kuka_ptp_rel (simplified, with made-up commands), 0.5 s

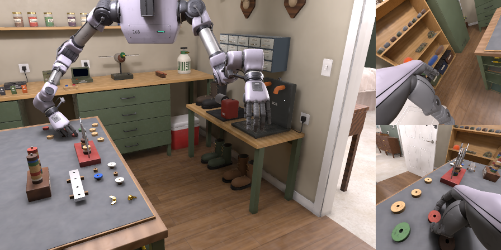R joints -30 49 93 97 -56 -56, 206 -402 26, -31 30 -90, 76 65 -4, 15, tips 15 25 125, 22 66 126, 5 44 74, -11 40 66, -27 37 59. L joints 24 25 91 25 -78 0, 592 424 254, 0 0 -100, -100 0 0, 96, tips 15 12 123, 26 -105 124, 5 -106 125, -16 -106 122, -40 -102 103. Torso joints 754. Base. Camera 1496 253 584, -93 -4 -36, -5 100 0

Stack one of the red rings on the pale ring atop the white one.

R: PTP_REL {A1 -1.63, A2 2.11, A3 2.06, A4 1.44, A5 1.50, A6 1.02}
R: GRIP(0.1)
R: SET_thumb({thumb_x 0.6, thumb_y 0.9, thumb_z -1.3})
R: SET_index({index_x 0.8, index_y -1.8, index_z -1.6})
R: SET_middle({middle_x 0.0, middle_y 0.1, middle_z -4.9})
R: SET_ring({ring_x 0.0, ring_y -0.1, ring_z -4.8})
R: SET_little({little_x 0.4, little_y -0.5, little_z -2.2})
